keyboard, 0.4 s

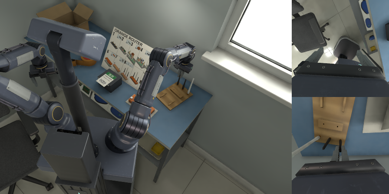R 316 1015 988, 1 100 0, -82 0 58, 7. L -458 906 776, 0 100 0, 95 0 31, 110. Base. Camera 1119, 7 79 61, 100 -8 0

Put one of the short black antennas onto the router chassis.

R> a1 r21 s2 q1 x6
